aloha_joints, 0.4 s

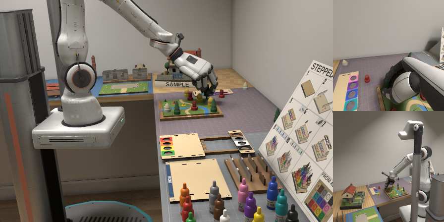R joints -31 -2 136 -77 25 124, 540 224 61, 20 37 -91, 87 -49 0, 13, tips 21 51 176, 34 86 178, 8 85 178, -14 60 82, -30 58 74. Torso joints 398. Base. Camera 542 -1332 464, -11 95 -30, 99 10 -5
[-0.534, -0.039, 2.366, -1.341, 0.444, 2.162, 0.10, 0.021, 0.051, 0.176, 0.034, 0.086, 0.178, 0.008, 0.085, 0.178, -0.014, 0.060, 0.082, -0.030, 0.058, 0.074, 0.398, 0.000, 0.000, 0.000]

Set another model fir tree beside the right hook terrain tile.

[-0.570, -0.034, 2.388, -1.501, 0.504, 2.299, 0.00, 0.022, 0.055, 0.175, 0.033, 0.083, 0.177, 0.008, 0.082, 0.177, -0.014, 0.059, 0.082, -0.030, 0.058, 0.074, 0.398, 0.000, 0.000, 0.000]
